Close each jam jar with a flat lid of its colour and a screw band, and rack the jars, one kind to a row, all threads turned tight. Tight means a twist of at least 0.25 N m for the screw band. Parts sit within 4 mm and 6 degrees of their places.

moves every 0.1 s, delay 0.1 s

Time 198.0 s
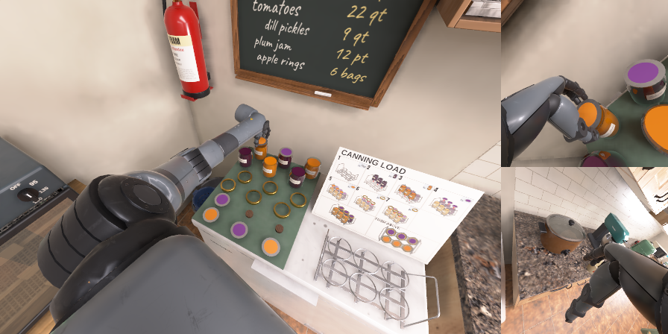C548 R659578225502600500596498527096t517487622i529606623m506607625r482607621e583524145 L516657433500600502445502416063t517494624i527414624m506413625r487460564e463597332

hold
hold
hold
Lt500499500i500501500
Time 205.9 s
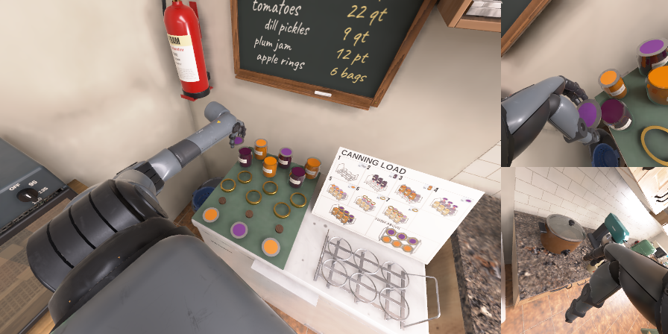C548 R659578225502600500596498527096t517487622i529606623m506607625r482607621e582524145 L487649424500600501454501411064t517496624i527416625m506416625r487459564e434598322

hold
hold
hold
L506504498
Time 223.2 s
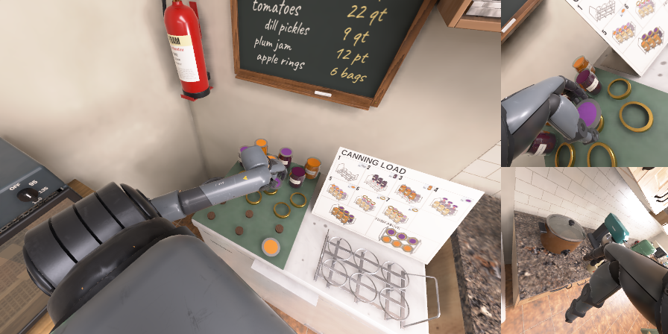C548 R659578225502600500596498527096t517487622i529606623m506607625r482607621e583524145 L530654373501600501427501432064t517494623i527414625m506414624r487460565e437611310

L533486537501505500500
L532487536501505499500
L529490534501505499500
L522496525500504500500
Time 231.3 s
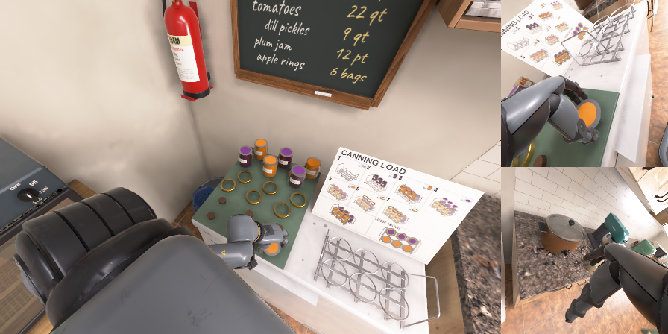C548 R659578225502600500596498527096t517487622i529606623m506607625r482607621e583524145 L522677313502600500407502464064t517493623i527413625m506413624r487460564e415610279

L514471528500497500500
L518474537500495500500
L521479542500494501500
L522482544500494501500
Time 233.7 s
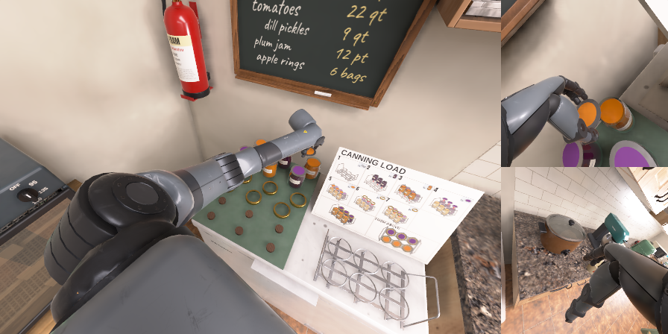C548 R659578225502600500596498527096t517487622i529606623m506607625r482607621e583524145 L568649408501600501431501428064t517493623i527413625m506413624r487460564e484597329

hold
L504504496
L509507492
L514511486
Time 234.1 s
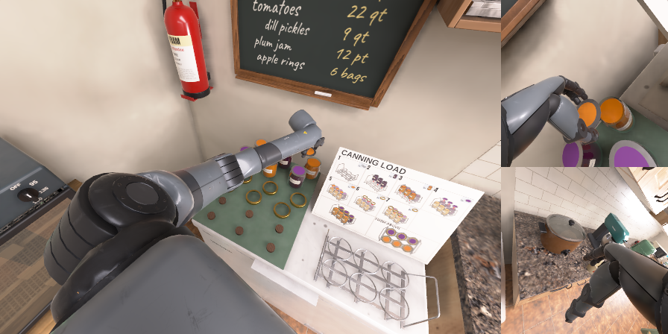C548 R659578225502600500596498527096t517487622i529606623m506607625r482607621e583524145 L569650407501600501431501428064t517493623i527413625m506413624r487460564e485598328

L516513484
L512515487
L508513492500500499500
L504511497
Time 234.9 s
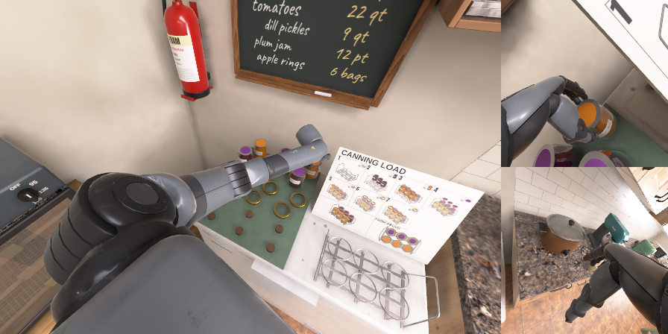C548 R659578225502600500596498527096t517487622i529606623m506607625r482607621e583524145 L575659401502600501431502428064t517493623i527413625m506413624r487460564e490600325

Lt500498500m500501500
Lt500499500
Lt500501500i500499500m500499500
Lt500502500i500498500m500498500
Lt500502500i500497500m500497500
Lt500503500i500497500m500497500
Lt500505500i500496500m500496500r500500501
Lr500500502
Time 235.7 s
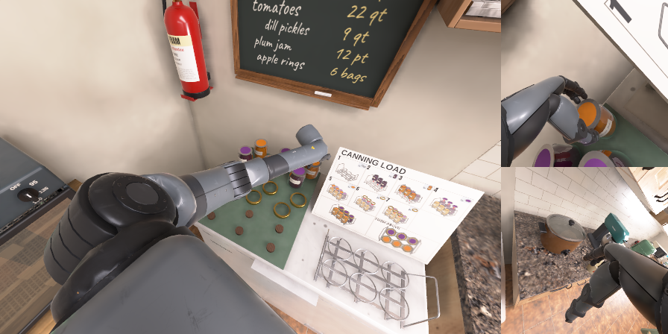C548 R659578225502600500596498527096t517487622i529606623m506607625r482607621e583524145 L575659401502600501431502428073t516498623i528409625m506408624r487460565e490600325

L500499500
L500494500
L499486500r500500501
L489480498500497500500
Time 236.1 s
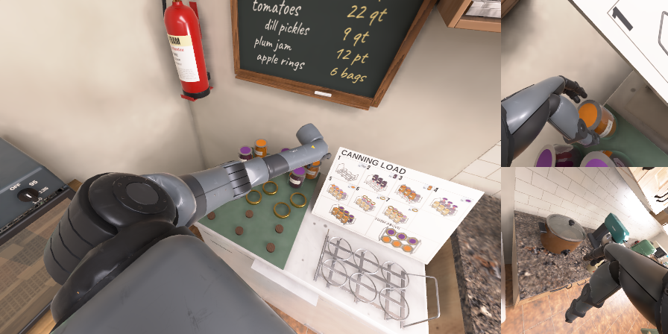C548 R659578225502600500596498527096t517487622i529606623m506607625r482607621e583524145 L575656401502600501431502428075t516499623i528408625m506407624r487460566e488600325

L475477496500494501500t500501500i500499500m500499500
L460483493500491501500t500504500i500496500m500496500e457514499
L449491491499488500500
L444498491499487500500i500497500m500497500
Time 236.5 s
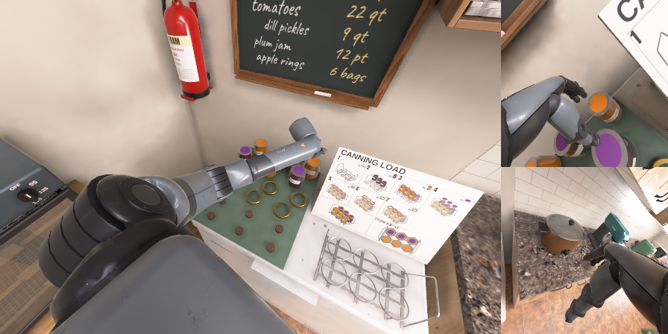C548 R659578225502600500596498527096t517487622i529606623m506607625r482607621e583524145 L559649398501600501441502419082t516503623i528404625m506404624r487460567e471606324

L444502491499487500500
L444505490499487501500
L444506490499487501500
L444506491499487501500
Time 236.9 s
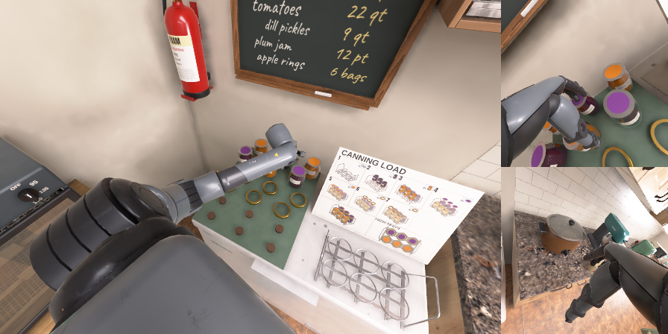C548 R659578225502600500596498527096t517487622i529606623m506607625r482607621e583524145 L535650393501600501458501409084t516503623i528403625m506403624r487460567e452612316

L443506491499486501500
L442507490499486501500
L443507491500487500500
L444508491500487500500
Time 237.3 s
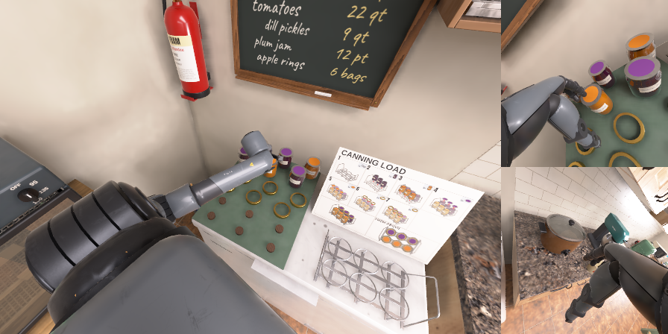C548 R659578225502600500596498527096t517487622i529606623m506607625r482607621e583524145 L510653389501600501477501403084t516503623i528403625m506403624r487460567e437614304

L445510490499487501500
L445515490499487501500
L447519491500487501500e476497473
L456525493500489500500
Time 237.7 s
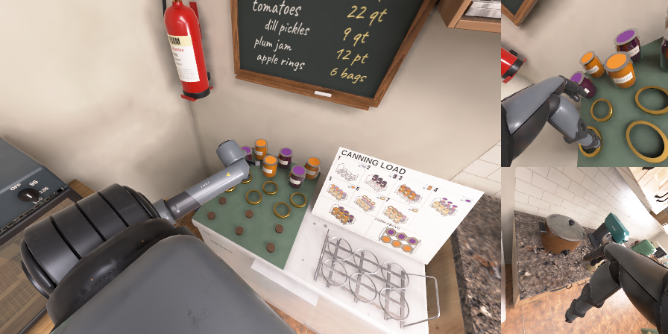C548 R659578225502600500596498527096t517487622i529606623m506607625r482607621e583524145 L486659385500600500496500400084t516503623i528403625m506403624r487460567e425614292

L466531494500492500500
L479529496
L491522498500498501500
L499512500
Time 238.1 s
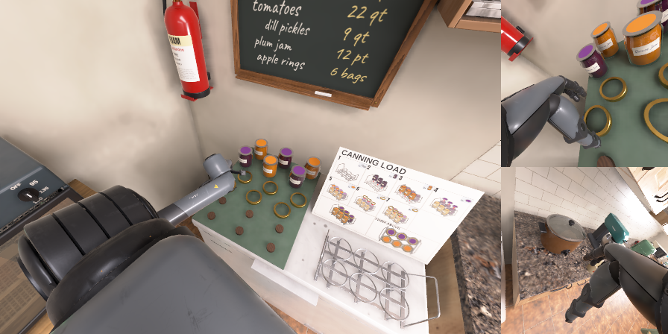C548 R659578225502600500596498527096t517487622i529606623m506607625r482607621e583524145 L476671383500600500504500400084t516503623i528403625m506403624r487460567e423615286

L501504500
hold
hold
L500505500
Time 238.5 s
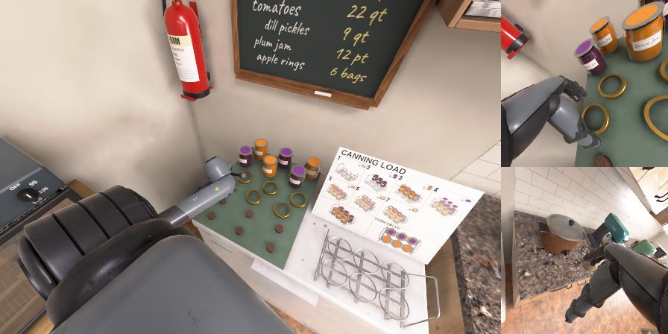C548 R659578225502600500596498527096t517487622i529606623m506607625r482607621e583524145 L476672383500600500504500400084t516503623i528403625m506403624r487460567e424615286

L500511500
L500515500
L500518500
L500515500
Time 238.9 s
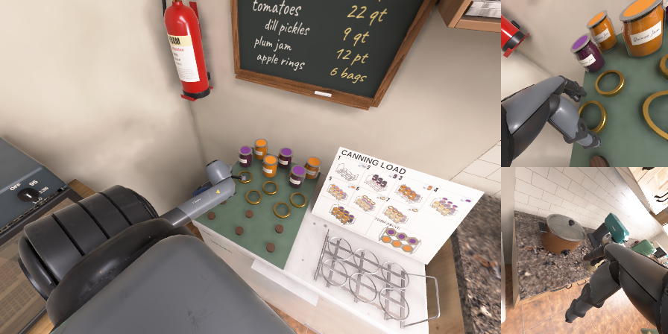C548 R659578225502600500596498527096t517487622i529606623m506607625r482607621e583524145 L476678383500600500505500400084t516503623i528403625m506403624r487460567e425616285

L500511500
hold
hold
L500500500
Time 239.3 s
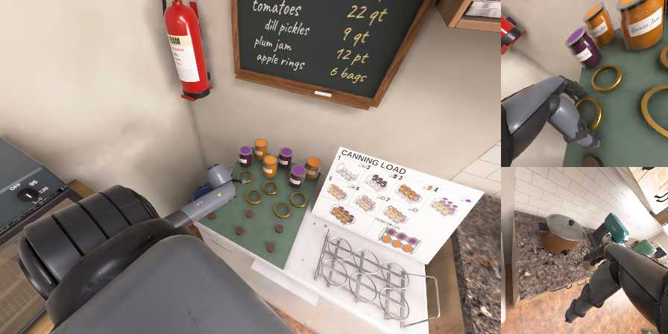C548 R659578225502600500596498527096t517487622i529606623m506607625r482607621e583524145 L476681383500600500505500400084t516503623i528403625m506403624r487460567e427617285

hold
Lt501496500i500502500m500503500
Lt501494500i500504500m500505500
Lt500494500i500504500m500505500
Lt500494500i500504500m500505500
L499500500500501500500t500494500i500504500m500505500
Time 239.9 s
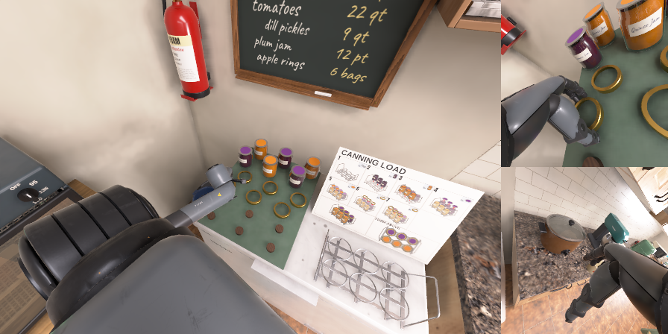C548 R659578225502600500596498527096t517487622i529606623m506607625r482607621e583524145 L476681383500600500505500400072t517497623i528408625m506409624r487460567e427617285

L499500500500500500500t500494500i500504500m500505500
Lt500499500i500504500m500500501
Li500500499
Lt500493500i500502500m500503500r500500499
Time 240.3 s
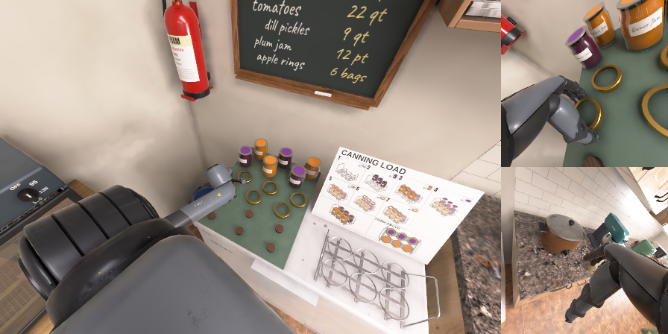C548 R659578225502600500596498527096t517487622i529606623m506607625r482607621e583524145 L476681383500600500505500400069t517496623i527411625m506410625r487460567e426617285

Lt501487500i500504500m500506499r500500497
Lt501483500i499507501m500508499
Lm500508499r500500497
Lt501484499i499508500m500509499r500500497
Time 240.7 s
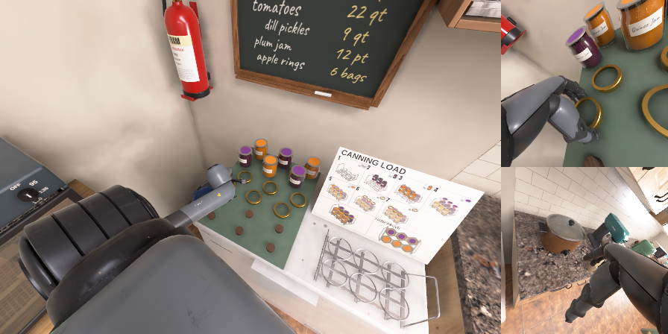C548 R659578225502600500596498527096t517487622i529606623m506607625r482607621e583524145 L476681383500600500505500400066t517493624i527411625m506410625r487460564e426617285

L500499500r500500497
L501492501500499500500r500500497
L502484503500497500500
L506476511500488500500m500509499r500499497e510503511
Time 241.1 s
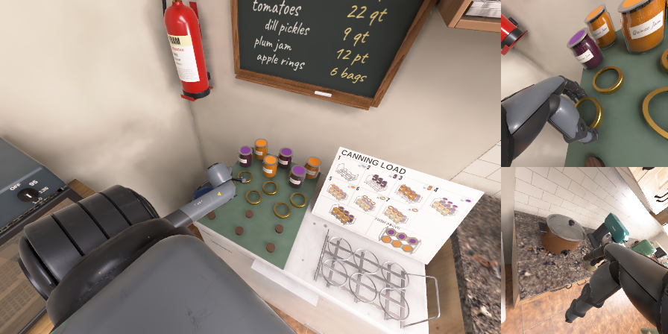C548 R659578225502600500596498527096t517487622i529606623m506607625r482607621e583524145 L477677384500600500507500400066t517493623i527411624m506411625r487460560e426617285

L511470520500479500500
L516464527500472500500
L518462531500467501500r500499498
L519460532500465501500
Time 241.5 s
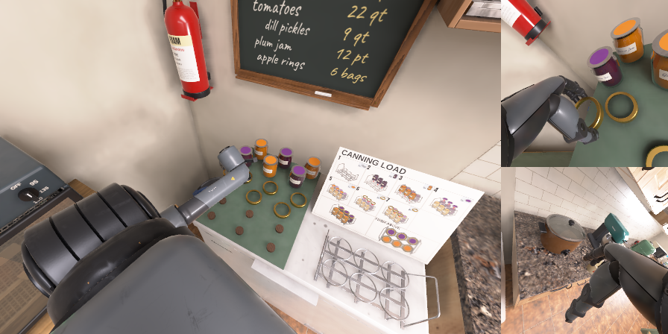C548 R659577225502600500596498527096t517487622i529606623m506607625r482607621e583524145 L482663394501600500545500411066t517493623i527411624m506411625r487458558e442620297

L519459531500466501500
L518462530500467501500
L516468527500470501500e547477541
L512480520500478501500
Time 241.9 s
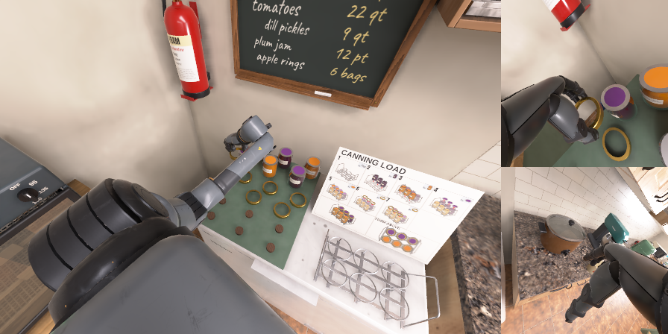C548 R659578225502600500596498527096t517487622i529606623m506607625r482607621e583524145 L489647407501600500582499442066t517493623i527411624m506411625r486458556e464614315

L507493513500486500500
L503499506501493500500
hold
hold
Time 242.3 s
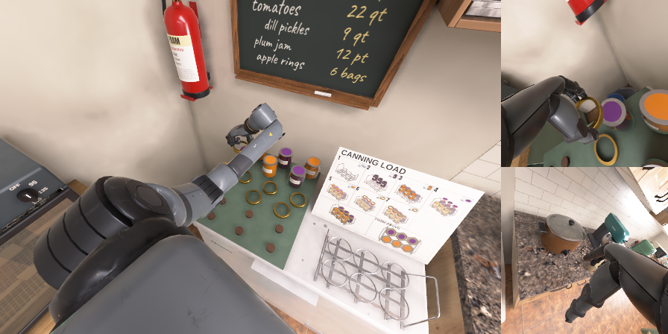C548 R659578225502600500596498527096t517487622i529606623m506607625r482607621e583524145 L491645411500600500589500454066t517493623i527411624m506411625r486458556e470610320

hold
L503505505
L506510511
L509514517
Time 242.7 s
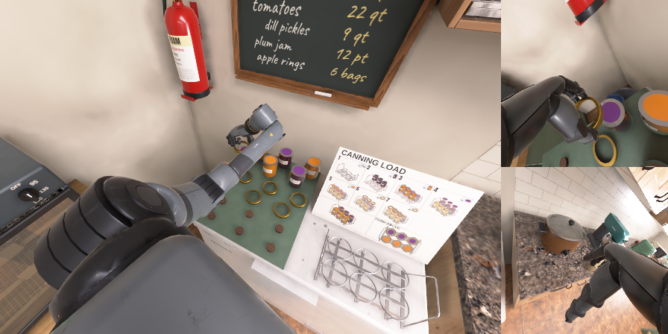C548 R659578225502600500596498527096t517487622i529606623m506607625r482607621e583524145 L493648413500600500589500454066t517493623i527411624m506411625r486458556e472609321

L510517520500500500500
L508518516
L504518508
L501516502
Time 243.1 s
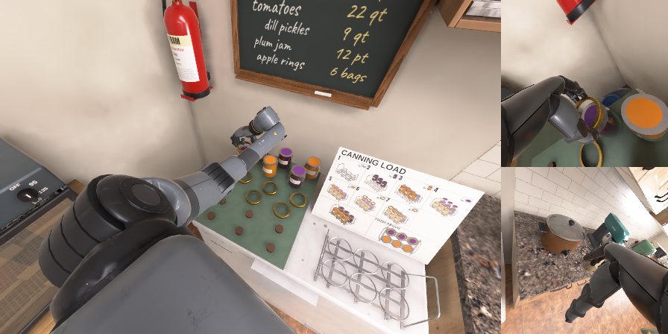C548 R659578225502600500596498527096t517487622i529606623m506607625r482607621e582524145 L496655419500600499589500454066t517493623i527411624m506411625r486458556e479603325

L500512500
L500506500
hold
hold
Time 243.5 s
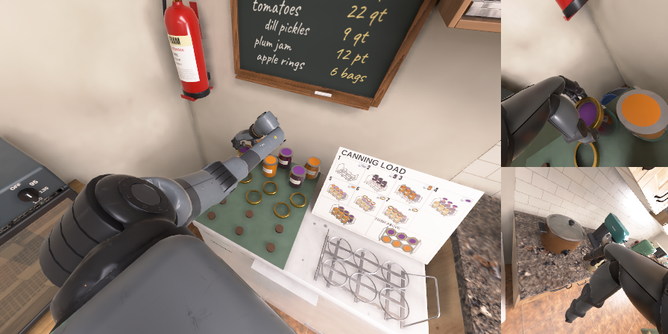C548 R659578225502600500596498527096t517487622i529606623m506607625r482607621e583524145 L496659419500600500589500454066t517493623i527411624m506411625r486458556e480603326

hold
L500504500t501475497i499512500m500513498r500500501
L500508500500502500500t502466495i499517500m500518497
L500508499500512500500t502465494
L500509499499523500500t503465494i499518499m500519497r500499500
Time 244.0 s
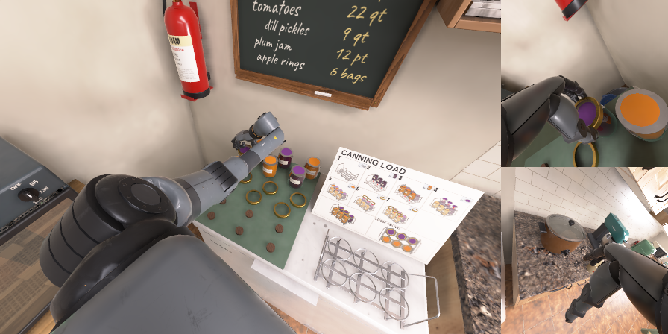C548 R659578225502600501596498527096t517487622i529606623m506607625r482607621e583524146 L496659420500600501587500451064t516492623i527411625m506411624r487458557e478605325

L499509499499532500500
L499510499499538500500
L499510498498540500500e458513486
L499510498498541500500
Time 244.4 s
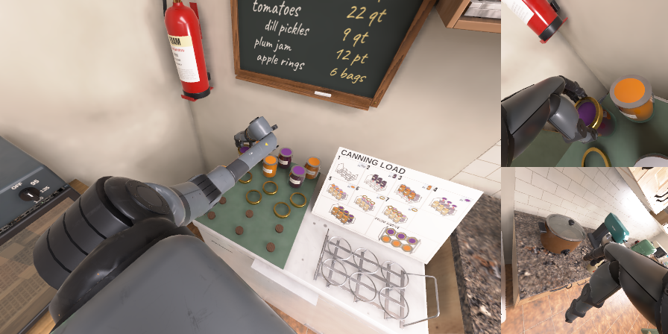C548 R659578225502600501596498527096t517487622i529606623m506607625r482607621e583524146 L496659420500600501553501415064t515492623i527412624m506411624r486457557e462612319

L499510498499541500500
L498510499499541500500
L498510499498541500500
L498510499498540500500
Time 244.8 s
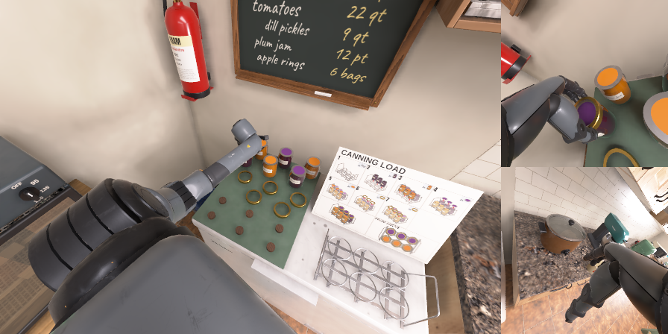C548 R659578225502600501596498527096t517487622i529606623m506607625r482607621e583524146 L496659420500600501487501401064t515492623i527412624m506411624r486457557e448610318

L498511499498540499500t505465494r500500499
L497511499498541499500
L497511499498541500500
L497511499498541501500
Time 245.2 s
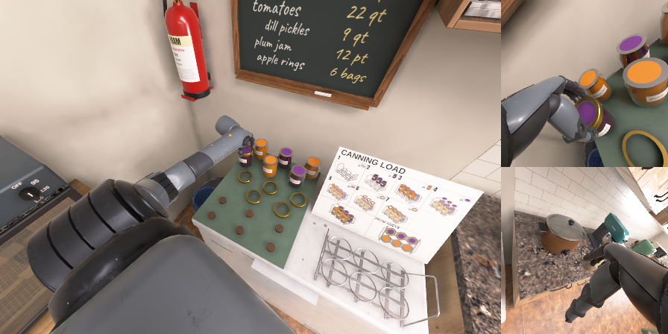C548 R659578225502600501596498527096t517487622i529606623m506607625r482607621e583524146 L496659420500600501439501421064t516492624i527412624m506411624r486457556e440602323

L497511499497541501500
L497511500497540501500
L497510500498534500500
L498510499498529500500
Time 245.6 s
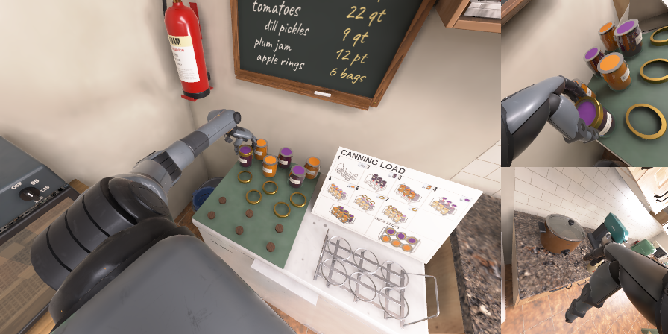C548 R659578225502600501596498527096t517487622i529606623m506607625r482607621e583524146 L496659420500600501405501468064t517493624i527412624m506412624r486457556e448593333

L498509499498524501500
L498509498498514501500
hold
hold
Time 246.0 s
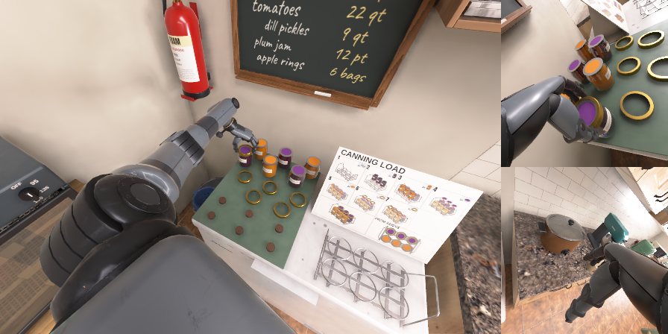C548 R659578225502600501596498527096t517487622i529606623m506607625r482607621e582524146 L495659420501600501400501495064t517493624i527412624m506412624r486457556e459587339

L498509498
hold
L498507498
L498501498
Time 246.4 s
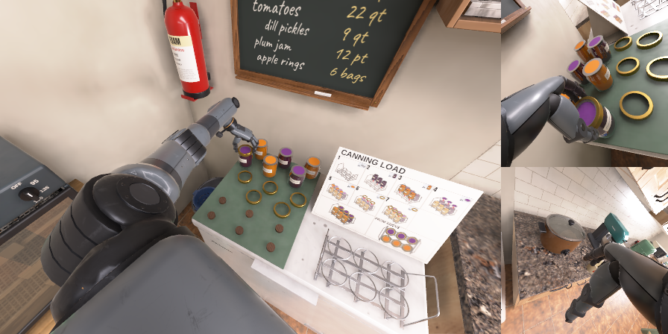C548 R659578225502600501596498527096t517487622i529606623m506607625r482607621e583524146 L496659420501600500400501495064t517493624i527412624m506412624r486457556e459587339

L498496499499497501500
L498495500500485501500
L499495499501472501500
L500496497501464501500
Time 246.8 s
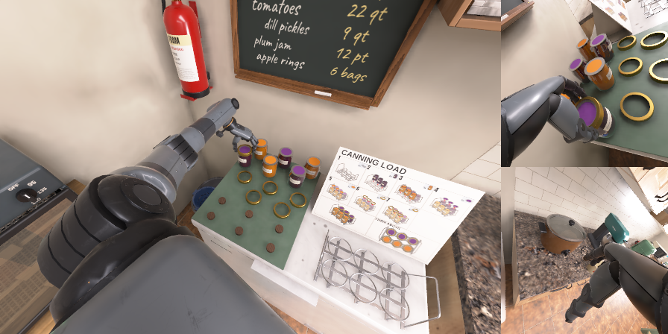C549 R659577225502600500596498527096t517487622i529606623m506607625r482607621e582524144 L495659419499600499402499480064t517493624i527412624m506412624r486457556e446593331

L501496498501459500500
L503497499501457499500
L504497499502457499500
L503497500502457500500
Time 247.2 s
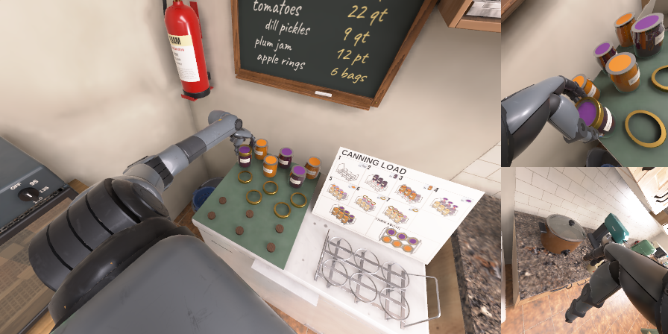C548 R659577225502600500596498527096t517487622i529606623m506607625r482607621e583524145 L495658418500600499432499427064t517493624i527412624m506412624r486457556e437600323

L503497500501456500500
L503497500501456500500
L502497500502456501500
L502496501502457502500
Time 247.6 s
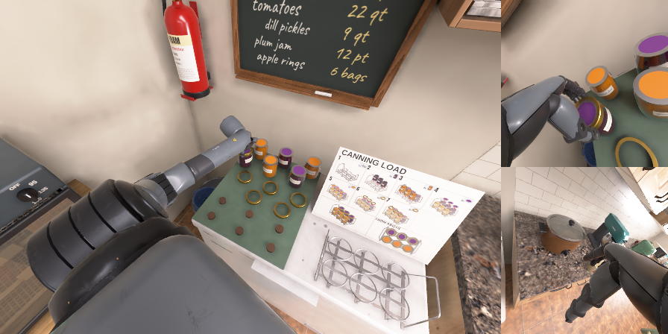C548 R659577225502600500596498527096t517487622i529606623m506607625r482607621e583524145 L496658418501600499491499400064t517493624i527412624m506412624r486457556e445609318

L502497501501457501500
L502497501501456501500
L501497501500456502500
L501496501500456502500
